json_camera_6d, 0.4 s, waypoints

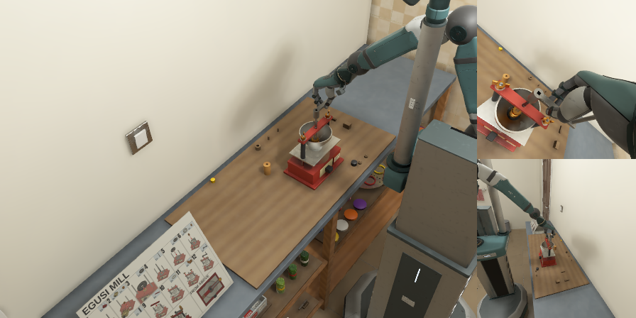R 301 -197 1668, 8 70 71, -74 -43 51, 10, tips 16 34 124, 24 59 126, 6 59 125. Base. Camera 1378, -8 -70 -71
{"arm": {"position": [0.301, -0.197, 1.668], "rotation": [-0.665, 0.569, -0.484, -0.743, -0.433, 0.511], "gripper": 0.010, "thumb": [0.016, 0.034, 0.124], "index": [0.024, 0.059, 0.126], "middle": [0.006, 0.059, 0.125]}, "base": [0.000, 0.000, 0.000]}

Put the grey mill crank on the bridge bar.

{"arm": {"position": [0.302, -0.187, 1.677], "rotation": [-0.662, 0.571, -0.484, -0.745, -0.437, 0.504], "gripper": 0.000, "thumb": [0.020, 0.059, 0.114], "index": [0.022, 0.046, 0.121], "middle": [0.005, 0.048, 0.120]}, "base": [0.000, 0.000, 0.000]}
